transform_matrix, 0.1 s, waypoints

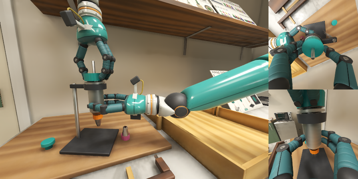R 499 45 143, 28 96 -1, 96 -28 0, 38, tips 0 -28 146, 12 27 146, -12 28 147. L 501 52 231, 0 -1 -100, 46 89 -1, 48, tips 0 33 145, 12 -33 147, -12 -32 146. Base. Head -10 8. Camera 199 -16 226, 98 -17 -14, -17 -99 0
right matrix: 0.000 0.959 0.283 0.499 0.007 -0.283 0.959 0.045 1.000 0.002 -0.007 0.143; gripper: 0.038; thumb: 0.000 -0.028 0.146; index: 0.012 0.027 0.146; middle: -0.012 0.028 0.147
left matrix: -0.886 0.463 -0.002 0.501 0.463 0.886 -0.009 0.052 -0.002 -0.009 -1.000 0.231; gripper: 0.048; thumb: 0.000 0.033 0.145; index: 0.012 -0.033 0.147; middle: -0.012 -0.032 0.146
base: 0.000 0.000 0.000
head: -0.173 0.140

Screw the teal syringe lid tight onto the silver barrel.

right matrix: 0.000 0.959 0.285 0.498 0.006 -0.285 0.958 0.045 1.000 0.002 -0.006 0.142; gripper: 0.024; thumb: 0.000 -0.015 0.143; index: 0.012 0.020 0.145; middle: -0.012 0.020 0.145
left matrix: -0.591 0.807 -0.006 0.500 0.807 0.591 -0.006 0.053 -0.002 -0.008 -1.000 0.231; gripper: 0.034; thumb: 0.000 0.017 0.141; index: 0.012 -0.018 0.144; middle: -0.012 -0.019 0.144
head: -0.159 0.136
